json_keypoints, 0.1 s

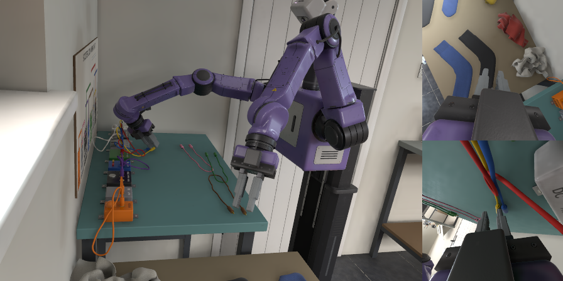R 534 -338 853, -59 -21 -78, 68 -65 -34, 20. L 466 445 993, 34 42 -84, 77 -64 -1, 20. Base. Camera 777 1058 1349, -32 -90 -31, -95 30 11
{"right": {"points": [605.1, -312.4, 946.7, 520.8, -324.6, 859.8, 548.2, -350.7, 846.2]}, "left": {"points": [425.1, 394.8, 1093.6, 481.8, 432.5, 992.8, 450.8, 458.3, 993.1]}, "base": [0.0, 0.0, 0.000]}

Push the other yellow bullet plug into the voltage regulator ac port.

{"right": {"points": [608.1, -315.5, 943.8, 523.9, -328.1, 856.8, 551.4, -354.3, 843.4]}, "left": {"points": [425.0, 394.8, 1093.6, 481.8, 432.5, 992.8, 450.7, 458.3, 993.1]}}
